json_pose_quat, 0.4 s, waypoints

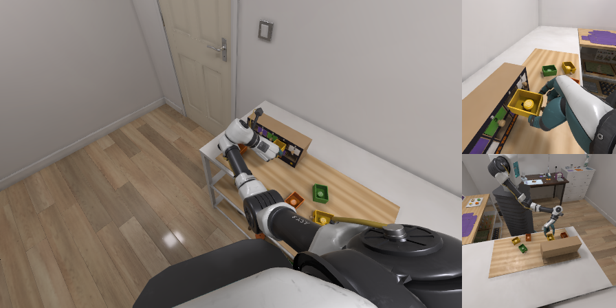R 485 -363 128, 29 -51 -81, -87 -50 0, 30, tips 15 15 124, 15 76 125, 7 45 63, -10 43 56, -22 42 51. Base. Camera 64 -26 745, 59 -19 -78, -31 -95 0
{"arm": {"position": [0.485, -0.363, 0.128], "rotation": [0.155, 0.823, -0.476, 0.269], "gripper": 0.030, "thumb": [0.015, 0.015, 0.124], "index": [0.015, 0.076, 0.125], "middle": [0.007, 0.045, 0.063], "ring": [-0.010, 0.043, 0.056], "little": [-0.022, 0.042, 0.051]}, "base": [0.000, 0.000, 0.000]}

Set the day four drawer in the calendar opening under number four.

{"arm": {"position": [0.482, -0.372, 0.135], "rotation": [0.099, 0.860, -0.454, 0.211], "gripper": 0.015, "thumb": [0.016, 0.031, 0.122], "index": [0.017, 0.061, 0.122], "ring": [-0.010, 0.044, 0.056]}}
